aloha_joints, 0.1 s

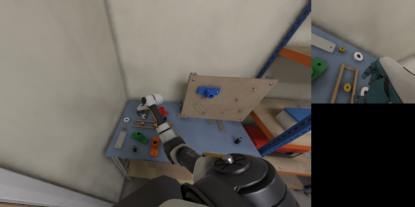R joints 31 8 80 31 -82 -38, 578 -224 923, 0 0 -100, 78 62 0, 24, tips 15 20 125, 15 74 125, 6 43 74, -10 40 66, -22 39 60. Torso joints 434. Base. Head -30 42. Camera 65 -46 1544, 64 -37 -67, -50 -87 0
[0.539, 0.147, 1.401, 0.538, -1.425, -0.656, 0.25, 0.015, 0.020, 0.125, 0.015, 0.074, 0.125, 0.006, 0.043, 0.074, -0.010, 0.040, 0.066, -0.022, 0.039, 0.060, 0.434, 0.000, 0.000, 0.000, -0.521, 0.732]

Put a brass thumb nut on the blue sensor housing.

[0.529, 0.135, 1.397, 0.527, -1.412, -0.660, 0.25, 0.015, 0.020, 0.124, 0.015, 0.074, 0.125, 0.006, 0.043, 0.074, -0.010, 0.040, 0.067, -0.021, 0.039, 0.060, 0.434, 0.000, 0.000, 0.000, -0.520, 0.732]
